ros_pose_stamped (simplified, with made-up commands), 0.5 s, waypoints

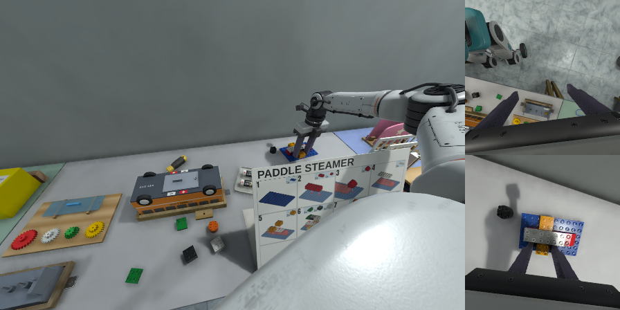R 428 -618 24, 0 0 -100, -25 -97 0, 48. L 254 432 305, 0 0 -100, 0 100 0, 128. Base. Head -33 43. Camera 139 -45 531, 61 -40 -68, -55 -84 0
right_pose: {position: {x: 0.4279, y: -0.6182, z: 0.0236}, orientation: {x: -0.992, y: 0.124, z: 0.000, w: 0.001}}
right_gripper: {position: 0.0482}
left_pose: {position: {x: 0.2544, y: 0.4323, z: 0.3046}, orientation: {x: 0.000, y: 1.000, z: 0.000, w: 0.000}}
left_gripper: {position: 0.1280}
base: {forward: 0.0000, left: 0.0000, turn_left: 0.000}
head: {pan: -0.579, tilt: 0.751}

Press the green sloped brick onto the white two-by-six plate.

right_pose: {position: {x: 0.4234, y: -0.6014, z: 0.0609}, orientation: {x: -0.992, y: 0.124, z: 0.000, w: 0.000}}
left_pose: {position: {x: 0.2540, y: 0.4322, z: 0.3046}, orientation: {x: 0.000, y: 1.000, z: 0.000, w: 0.000}}
base: {forward: 0.0001, left: 0.0000, turn_left: -0.001}
head: {pan: -0.577, tilt: 0.751}
